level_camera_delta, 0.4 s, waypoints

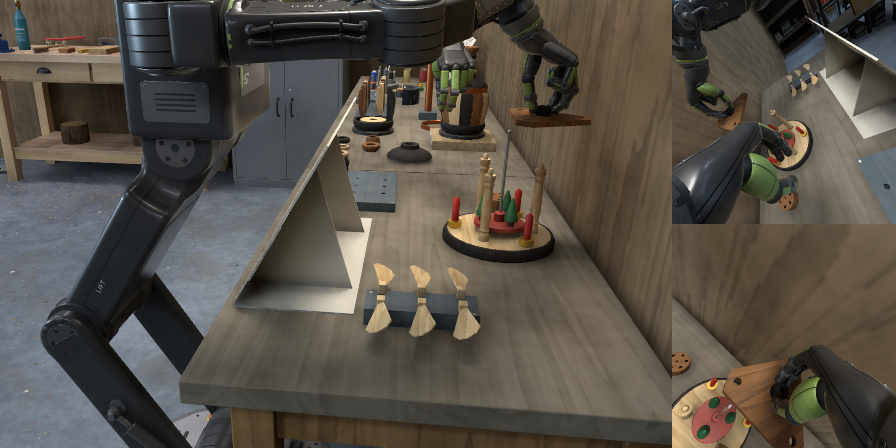R 374 185 1069, 0 100 2, 100 0 9, 19, tips 15 29 125, 24 62 126, 6 64 125, -10 42 58, -21 41 52. L 234 220 1290, 0 100 0, -10 0 99, 27, tips 15 -26 125, 24 -67 125, 7 -68 126, -10 -40 66, -22 -39 59. Base. Camera 464, 0 36 93, 100 -1 0

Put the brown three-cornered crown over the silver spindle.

R456514544502498498485t502508498i499494499m500498499r500500500l500500500 L500500500500500500501t500500500i500499500m500500500r500500500l500500499 B500500500
